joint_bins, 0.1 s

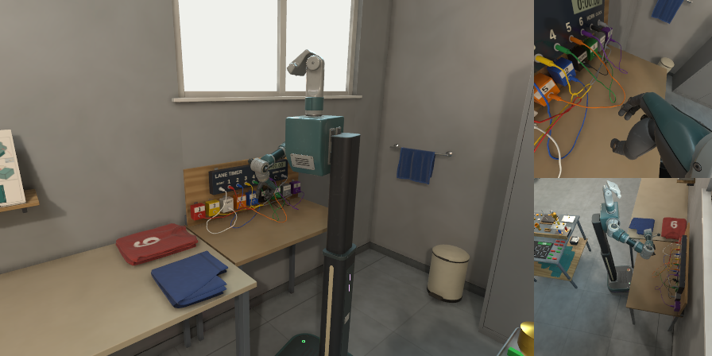R joints 72 36 -106 116 -127 104 17, 436 -143 1001, 36 7 -93, -23 -96 -16, 45, tips 15 17 124, 24 77 125, 6 77 125, -10 40 66, -22 39 60. Torso joints 888. Base. Camera -601 1145 1556, 59 -76 -26, -79 -61 0

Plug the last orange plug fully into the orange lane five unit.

done
